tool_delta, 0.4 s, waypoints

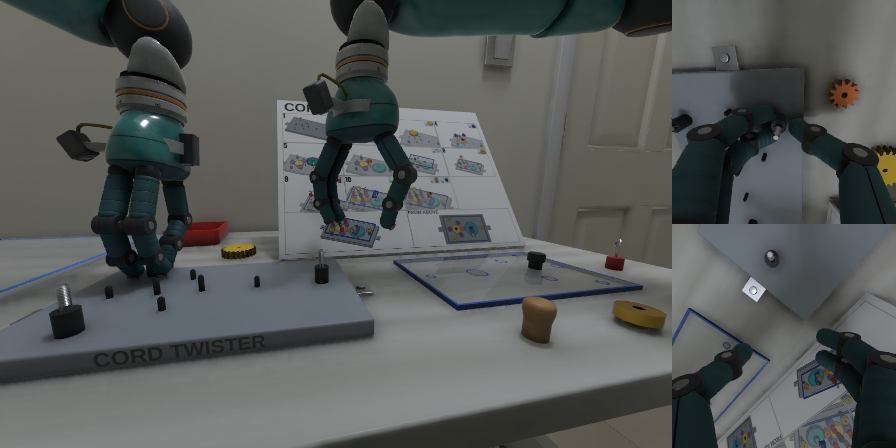R 28 34 297, 0 100 0, -80 -1 60, 60, tips 0 -39 145, 12 38 147, -12 38 147. L -192 78 251, -1 99 -10, -10 10 99, 11, tips 0 13 144, 12 -18 147, -12 -13 146. Base. Head -11 9. Camera 109, 0 16 99, 100 0 0

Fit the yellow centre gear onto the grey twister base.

R546533486500500500501t500500500i500500500m500500500 L511493463500500500525t500514501i500492499m500486500 B500500500
